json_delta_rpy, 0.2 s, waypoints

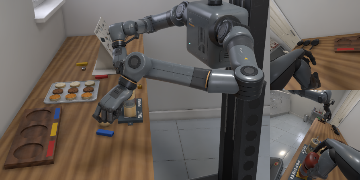R 431 -101 1007, -19 6 -98, 41 91 -2, 32, tips 17 12 124, 26 76 125, 6 45 63, -14 43 56. L 600 334 1031, 8 -20 -98, -87 -50 3, 12, tips 17 -26 108, 26 -66 109, 6 -44 75, -13 -40 66. Base. Camera 751 1387 1610, -21 -89 -41, -97 25 -6

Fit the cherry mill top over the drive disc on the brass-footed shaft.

{"right": {"position": {"x": 0.2, "y": 0.0, "z": -5.5}, "grip": 0.18, "thumb": {"thumb_x": 2.1, "thumb_y": 13.9, "thumb_z": -1.0}, "index": {"index_x": -1.0, "index_y": -13.6, "index_z": -2.9}, "middle": {"middle_x": 0.0, "middle_y": 0.0, "middle_z": -0.1}, "ring": {"ring_x": 0.1, "ring_y": 0.0, "ring_z": -0.1}}, "left": {"position": {"x": -0.1, "y": 0.0, "z": 0.0}, "thumb": {"thumb_x": -0.2, "thumb_y": 0.5, "thumb_z": -0.2}, "index": {"index_x": 0.4, "index_y": 0.0, "index_z": 0.0}, "middle": {"middle_x": 0.0, "middle_y": 0.0, "middle_z": 0.1}, "ring": {"ring_x": -0.2, "ring_y": 0.0, "ring_z": 0.1}}, "base": {"forward": -0.1, "left": 0.0, "turn_left": 0.0}}
